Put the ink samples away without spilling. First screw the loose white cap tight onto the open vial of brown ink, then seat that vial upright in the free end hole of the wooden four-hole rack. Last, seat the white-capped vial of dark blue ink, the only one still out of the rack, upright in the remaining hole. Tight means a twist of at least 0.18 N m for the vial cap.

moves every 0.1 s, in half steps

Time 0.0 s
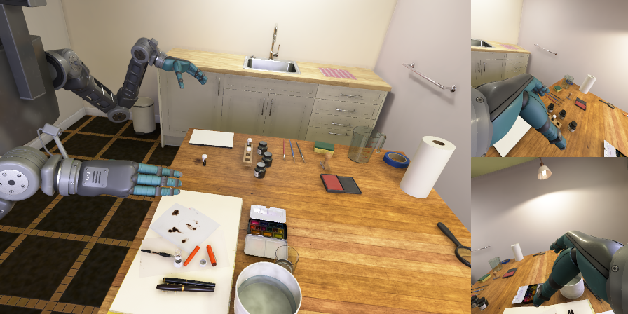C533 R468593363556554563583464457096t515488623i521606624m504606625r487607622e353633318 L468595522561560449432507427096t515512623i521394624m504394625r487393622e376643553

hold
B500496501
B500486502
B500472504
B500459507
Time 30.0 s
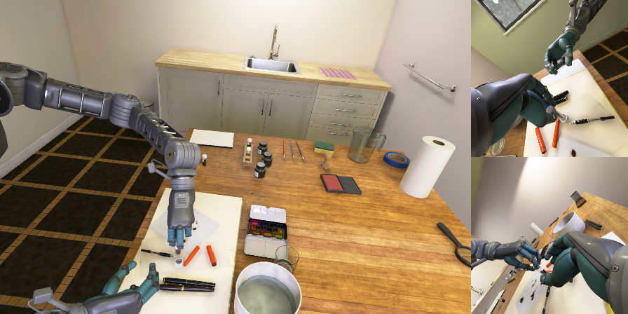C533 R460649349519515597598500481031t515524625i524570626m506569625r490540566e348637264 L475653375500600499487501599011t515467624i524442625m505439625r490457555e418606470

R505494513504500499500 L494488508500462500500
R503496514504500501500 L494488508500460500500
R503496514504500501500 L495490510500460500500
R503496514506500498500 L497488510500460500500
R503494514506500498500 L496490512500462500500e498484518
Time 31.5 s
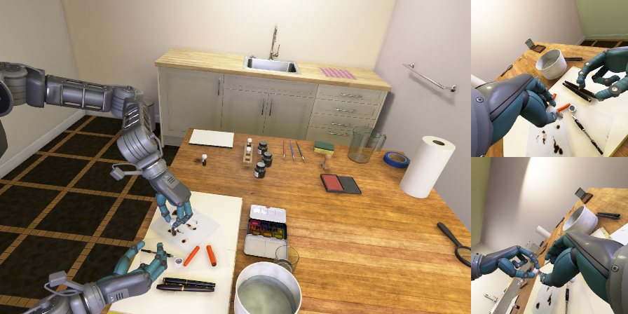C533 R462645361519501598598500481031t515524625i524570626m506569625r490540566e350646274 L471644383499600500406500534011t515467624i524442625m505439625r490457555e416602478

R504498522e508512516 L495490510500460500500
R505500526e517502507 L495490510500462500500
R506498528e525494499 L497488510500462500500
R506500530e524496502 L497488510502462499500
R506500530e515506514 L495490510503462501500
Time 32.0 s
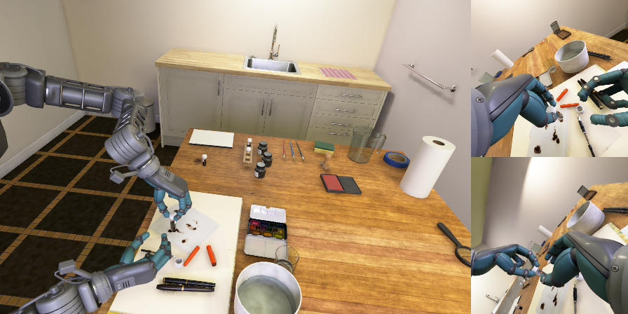C533 R463644368519500598598500481031t515524625i524570626m506569625r490540566e355647276 L470641386500600500400500499011t515467624i524442625m505439625r490457555e418602474

R506500530 L494490508501462502500
R504500530 L495488510500460500500e509492478
R504502530 L495490510500460500500
R506500530 L495490510500462500500
R506500530 L497488510501462502500
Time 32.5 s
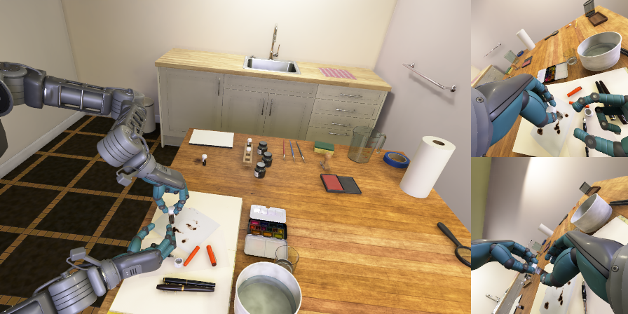C533 R465644376519500598598500481031t515524625i524570626m506569625r490540566e355653286 L469638389500600499407500465011t515467624i524442625m505439625r490457555e420601468

R506500530 L495488510501462502500e510488473
R505500526 L494490508502466499500e510474481
R506498521 L496492508502470499500e510468486
R504500516 L498494505500478500500e507470491
R501500510 L499496503500486500500
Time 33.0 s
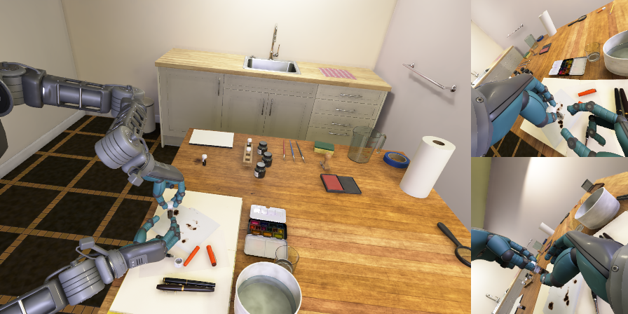C533 R466644382519500598598500481031t515524625i524570626m506569625r490540566e355657294 L468636391500600500420500439011t515467624i524442625m505439625r490457555e422596463

R500500506
L500500500501498502500
hold
hold
R501500504t500502500i500498500m500499500
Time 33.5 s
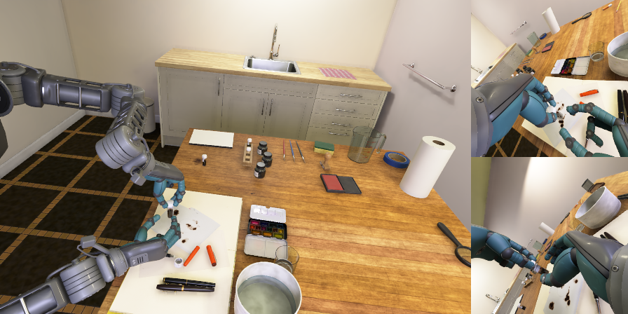C533 R466644383519500598598500481031t515524625i524570626m506569625r490540566e355657295 L468635391499600500422499437011t515467624i524442625m505439625r490457555e422595463

R504500511t500506499i500496499m500497499r500500499
R506498517t500501500i500499500m500499500r500500501
R507498521t500501500i500499500m500499500r500500501 Lt501486496i497508498m501506498
R506498521
R506500521
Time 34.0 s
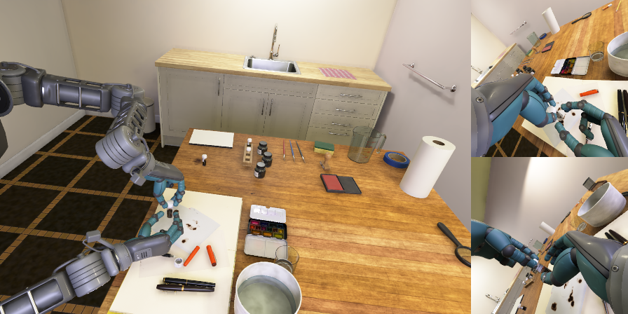C533 R468644387519500598598500481026t515527624i524567626m506568625r490540567e357659300 L468636391499600500422500437012t515467624i523441625m506439625r490457555e422595462

R504500516r500500499
R502500512
hold
hold
hold
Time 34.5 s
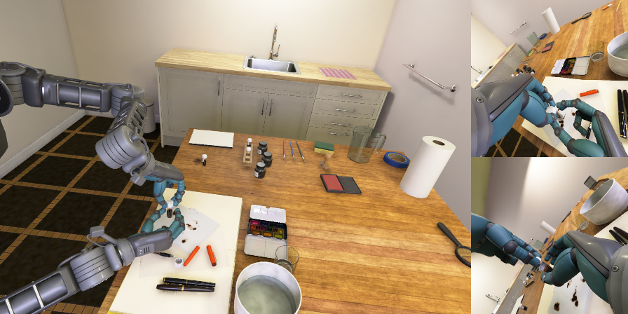C533 R468644390519500598598500481025t515527625i524567625m506567625r490540566e357660303 L468636391499600500422500437012t514467624i523441626m507439625r490457555e422595463

Rt500505500i500495500m500495500
hold
Rt500505500i500494500m500495500
Ri500494500m500495500 Lt503485495i499508497
Rt500499500i500494500m500495500
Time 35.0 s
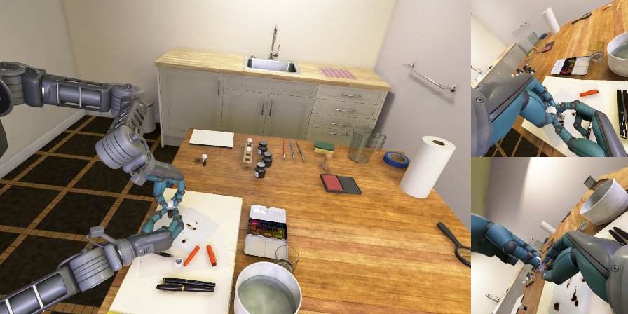C533 R468644390519500598598500481016t515531625i524561626m506562625r490540566e357660303 L468636391499600500422500437012t514467624i523441626m507439625r490457555e422595463

Ri500499500m500495500
Rm500494499
Rt500503499i500497499m500499499
Rt500511497i499493498m500497498r500500499
Rt501518495i498490497m500495497r500500497
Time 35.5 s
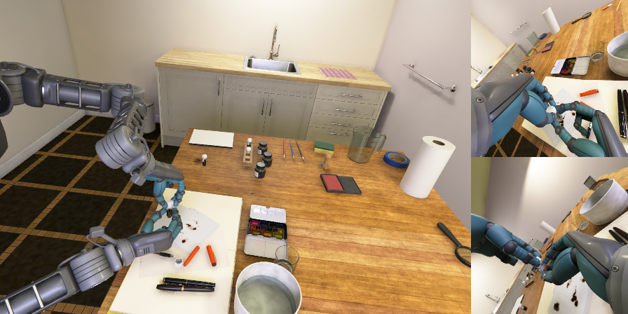C533 R468644390519501598598500481014t516529625i524559626m506558625r490540566e357660303 L468636391499600500422499437012t515467624i524441625m507439625r490457555e422595463

Rt501521493i498489496m500491496
Rr500500497
Ri498489496r500500497
Rt501518494
Rr500500497
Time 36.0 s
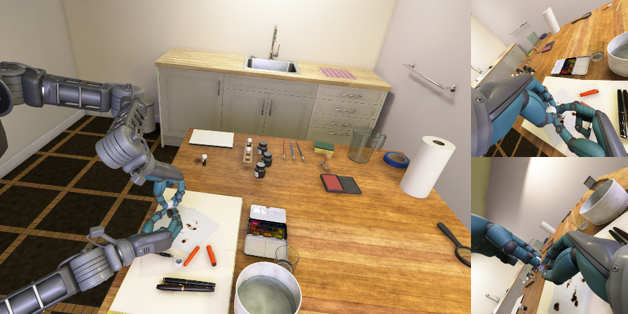C533 R468644390519500598598500481011t515532624i524558626m507558625r490540561e357660303 L468636391499600500422500437012t515467624i523441625m507439625r490457555e422595463

L500500500500506500500e500492506
Rr500501497 L500500500499538498500e495468540
L500500500497574499500e486462573
L499500503500594500500
Rt502518494r500501499 L499500503500598500500
